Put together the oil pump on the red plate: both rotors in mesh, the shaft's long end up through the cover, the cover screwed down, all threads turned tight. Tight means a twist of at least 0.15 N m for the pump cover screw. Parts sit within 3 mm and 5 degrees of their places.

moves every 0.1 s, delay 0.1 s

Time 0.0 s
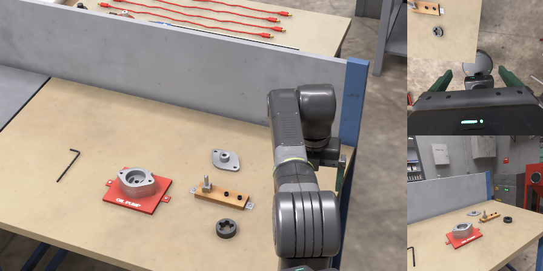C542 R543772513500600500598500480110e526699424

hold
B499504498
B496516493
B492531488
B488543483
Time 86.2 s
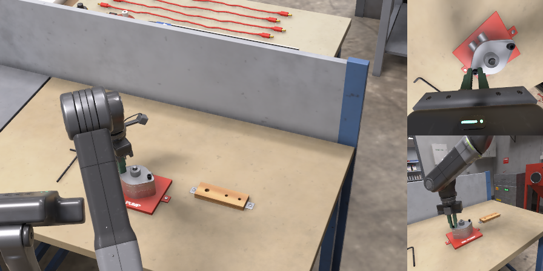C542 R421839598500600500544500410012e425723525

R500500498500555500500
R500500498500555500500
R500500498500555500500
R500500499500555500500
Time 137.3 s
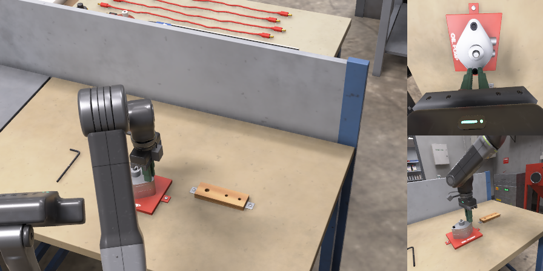C542 R442839589500600500543500591012e435719520

R500499500501555500500
R500499500501555500500
R500499500501554500500
R500499500500554500500
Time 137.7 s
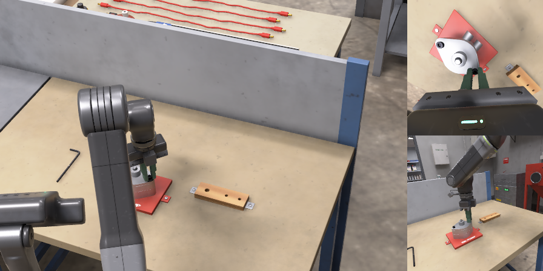C542 R442839589500600500596500529012e435719520

R501499500500555500500
R501499500501555500500
R501499500501555500500
R501499500501555500500
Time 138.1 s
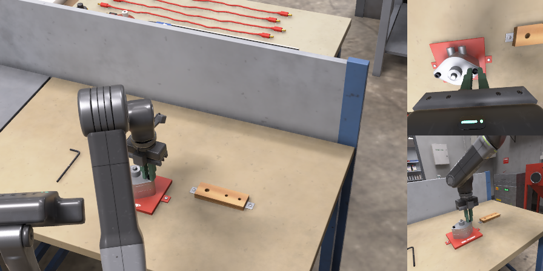C542 R442839589500600499586500450012e435719520

R501500500501554500500
R501500500501554500500
R501500499500555500500
R501499499500555500500
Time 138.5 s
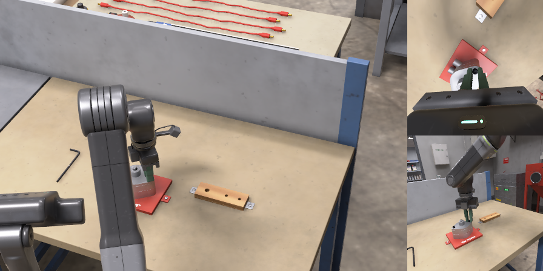C542 R442839589500600500522500402012e435719520

R501499499500555499500
R501499499500554499500
R501499499500554500500
R501499499501555500500
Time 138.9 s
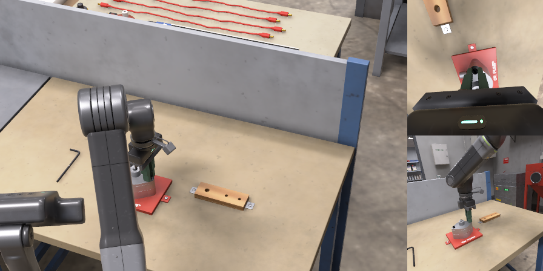C542 R442839589500600499443500418012e435719520

R501499499501551500500
R501499499500532500500
hold
hold
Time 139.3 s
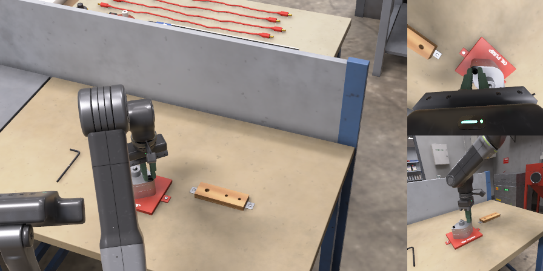C542 R442839589500600500407500464012e435719520

hold
R501499499500500499510
R501499499500500499509
hold
hold
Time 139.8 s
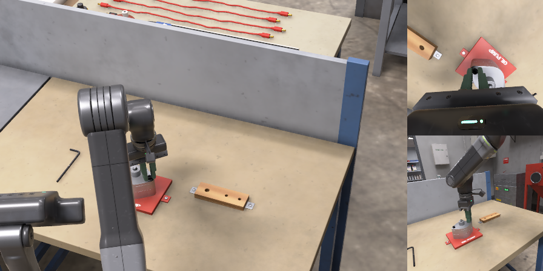C542 R442839589500600499407500464012e435719520

hold
hold
R500500498500488500500
R500499498500466501500
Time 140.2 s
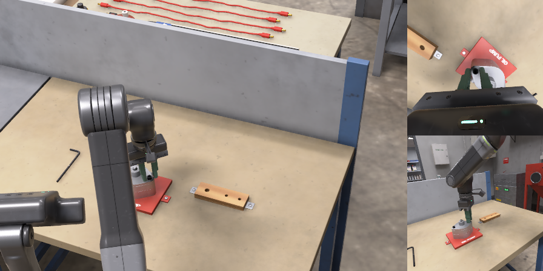C542 R443839589501600500407500464021e435719520

R500499499500450501500
R500499499500446500500
R500499499500446500500
R500499498500445500500
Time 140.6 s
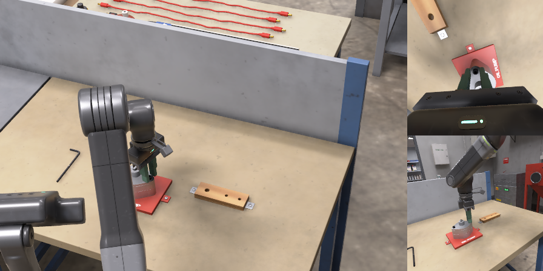C542 R442839589500600500447500415021e435719520

R501499498500445500500
R501499499500445501500
R500499499500446501500
R500499499500446500500
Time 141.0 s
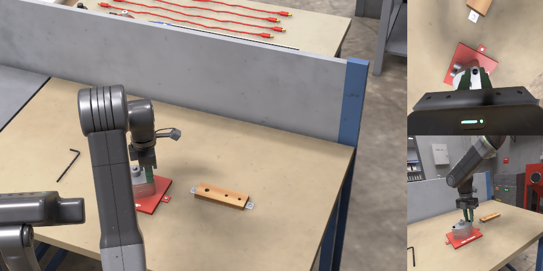C542 R442839589500600500527500404021e435719520

R500499498500445500500
R500499498500445500500
R501499499500446500500
R501499499500446500500
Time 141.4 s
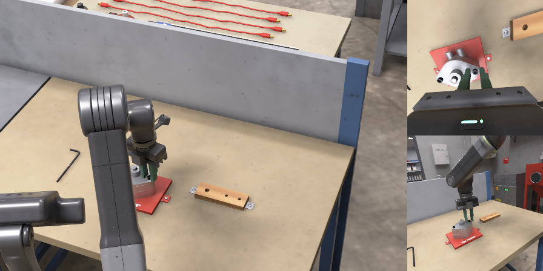C542 R442839589500600500589500454021e435719520

R500499499500445500500
R500499499500445500500
R500499499500445500500
R500499498500446500500
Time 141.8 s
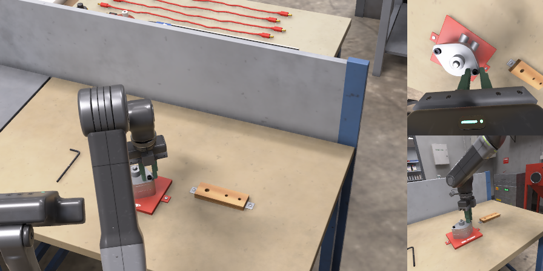C542 R442839589500600500594500535021e435719520

R500499498500446500500
R501499499500445500500
R501499499500445500500
R500499499500446500500
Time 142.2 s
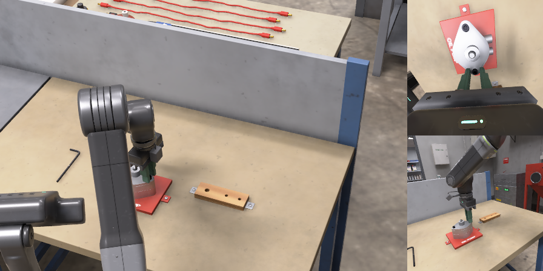C542 R442839589500600500538500592021e435719520

R500499498500446500500
R500499498500445500500
R500499499500445500500
R500499499500445500500
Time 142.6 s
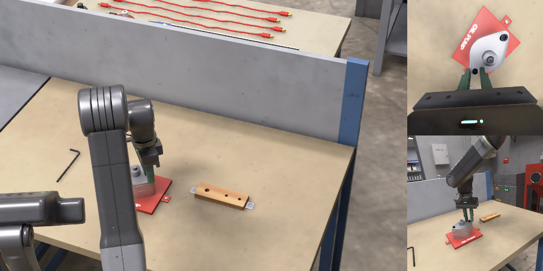C542 R442839589500600500458500591021e435719520

R501499499500445501500
R501499499500446501500
R500499499500458500500
R500499498500480500500
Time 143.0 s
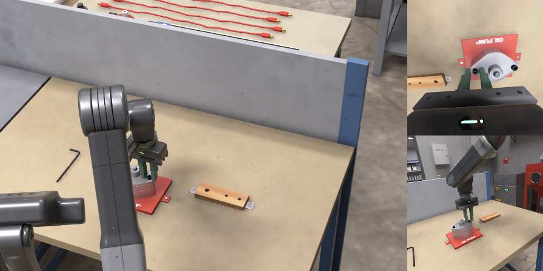C542 R443839589500600500405500530021e435719520

R500500498501495500500
hold
R500499499500500500479
hold
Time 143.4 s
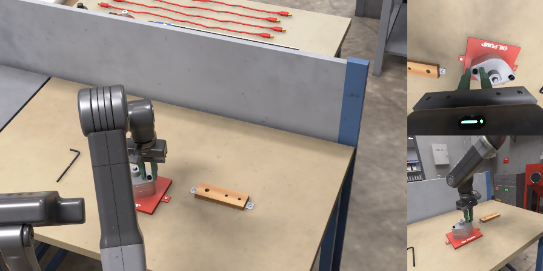C542 R442839589500600500401500512021e435719520

hold
hold
hold
hold
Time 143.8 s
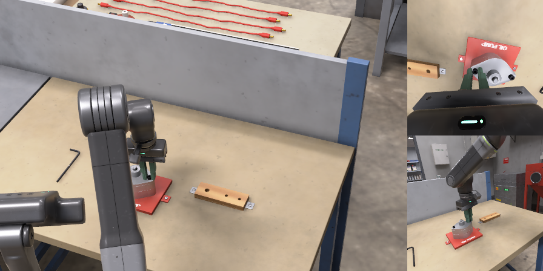C542 R442839589500600500401500512012e435719520

R501499499500512500500
R501499499500534500500
R501499499500548500500
R500499499500552500500
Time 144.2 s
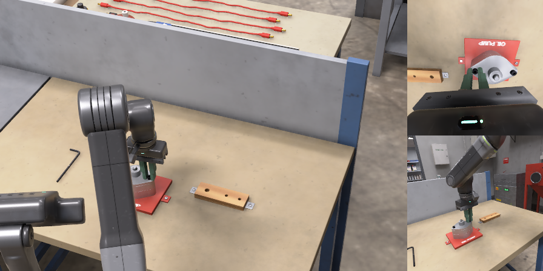C542 R442839589500600500406500535012e435719520

R500499499501553500500
R500499499501553500500
R500499499500553500500
R500499499500554500500
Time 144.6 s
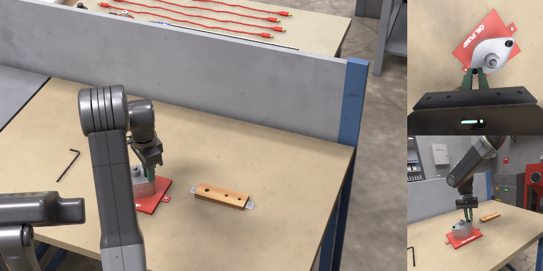C542 R442839589500600500460500592012e435719520

R500499499500542500500
R500499499500520500500
hold
hold
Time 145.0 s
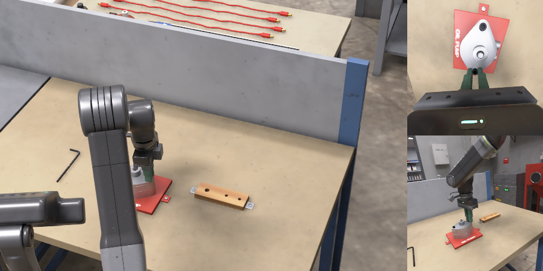C542 R442839589500600500517500599012e435719520

R500499499500521500500
R500499499500542500500
R500499499500550500500
R500499500500550500500
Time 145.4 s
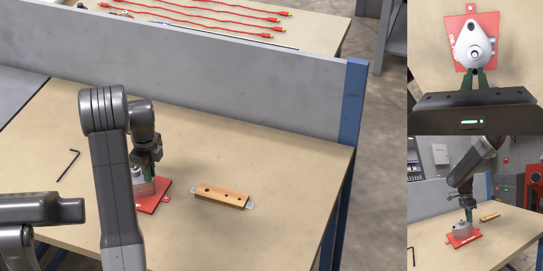C542 R442839589500600500546500589012e435719520

R500499500501550500500
R500499500501550500500
R500499500501550500500
R501499500500550500500
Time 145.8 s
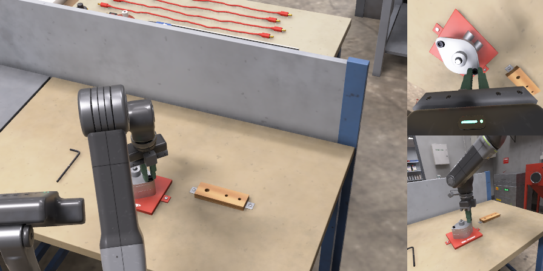C542 R442839589500600500595500532012e435719520

R500499498500489500500
R500499498
hold
hold
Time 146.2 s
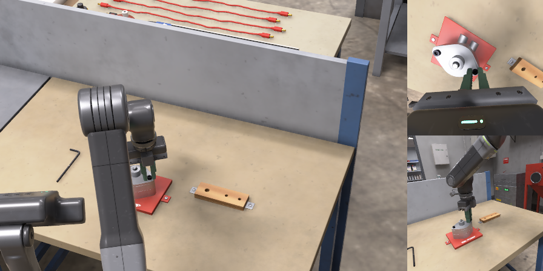C542 R442839589500600500597500523012e435719520

hold
R501499498500522500500
R501499498500544500500
R501499499500551500500
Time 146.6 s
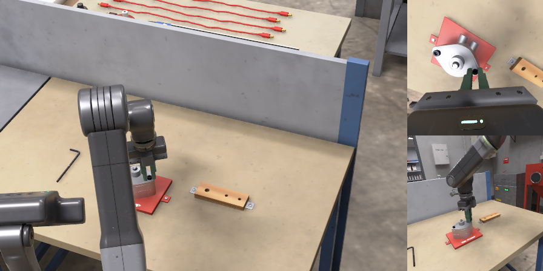C542 R442839589500600500599500511012e435719520

R501499499500551500500
R501499499500552500500
R500499499500552500500
R500499499500552500500
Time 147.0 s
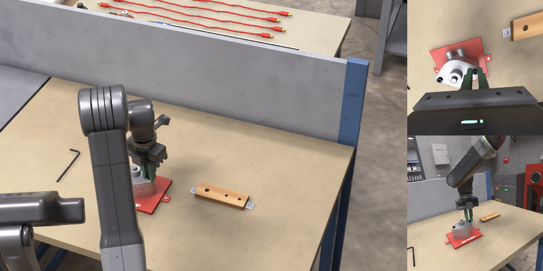C542 R442839589500600500579500439012e435719520

R500499499501552500500
R500499499501552500500
R500499499500552500500
R500499499500552500500
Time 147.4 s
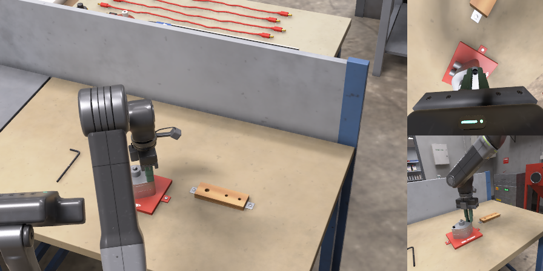C542 R442839589500600500513500401012e435719520

R500500499500552500500
R500500499501552500500
R501499499500548500500
R501499499500530500500
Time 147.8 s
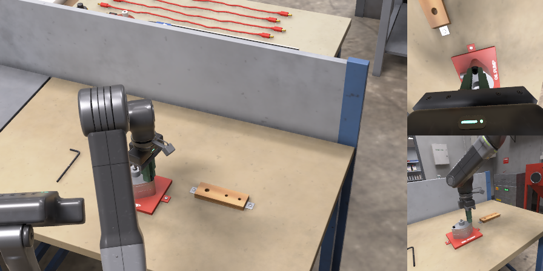C542 R442839589500600500439500421012e435719520

hold
hold
hold
R501499499500501500510
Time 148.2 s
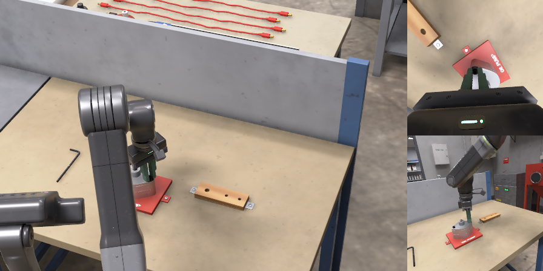C542 R442839589500600500420499439011e435719520

hold
hold
hold
hold
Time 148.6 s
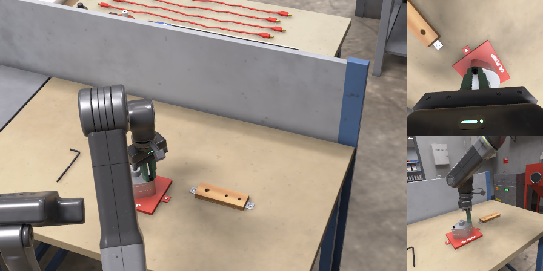C542 R442839589500600499420499440021e435719520

hold
R500491499
R500476498500499500500
R500466497500496500540
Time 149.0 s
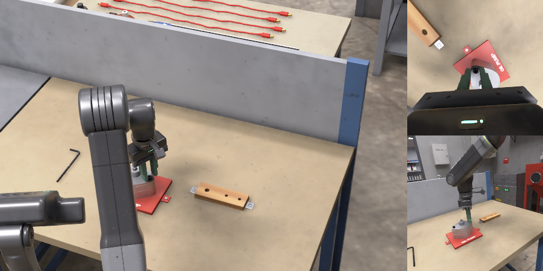C542 R443836589500600499420499440021e435718520

R501464495500491500540
R501467492500482500540
R501469489500471500540
R501473487500467500531
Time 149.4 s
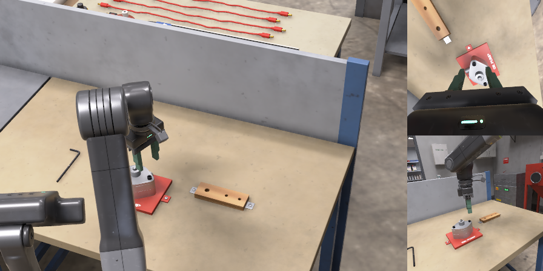C542 R443822587500600499434499425059e436713511

R502478488500469500500
R502484490500478500500
R501488491500489500500
R500492494500496500500
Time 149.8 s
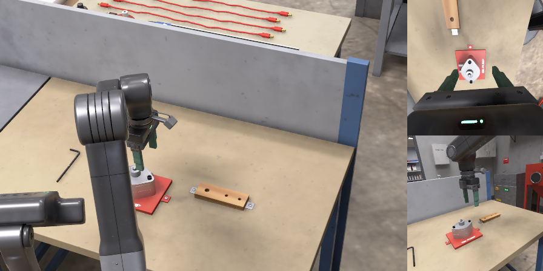C542 R443813583500600500468500405079e437709503

R500496497
hold
hold
hold
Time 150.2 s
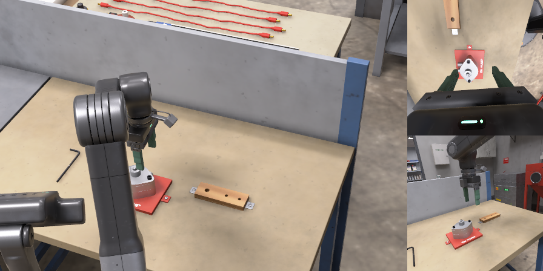C542 R443812582500600500470500405079e437708501

hold
hold
hold
hold
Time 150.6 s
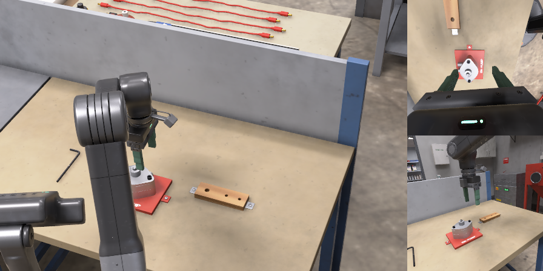C542 R443812582500600500470500405079e437708501

hold
hold
hold
hold
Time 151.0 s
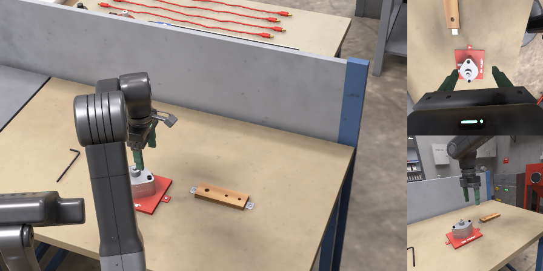C542 R443812582500600500470500405079e437708501

done
